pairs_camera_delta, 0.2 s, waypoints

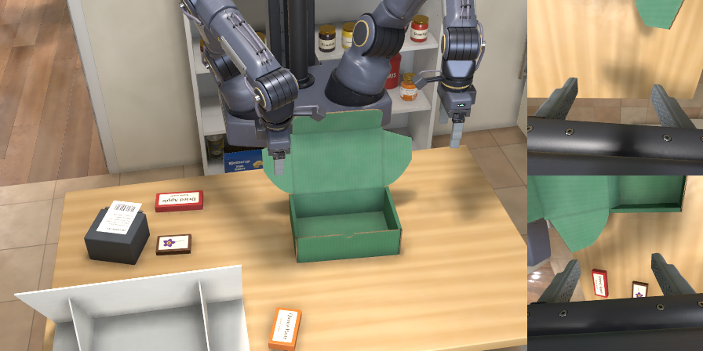R 29 -51 1566, 2 52 85, 10 85 -52, 86. L 430 -105 1632, 5 78 63, -5 -62 78, 88. Base. Camera 1218, -5 -78 -62

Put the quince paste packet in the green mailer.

R: position x=+0 y=-1 z=+0 | L: position x=+0 y=-1 z=+0 | base forward=+28 left=-7 turn_left=+0.4
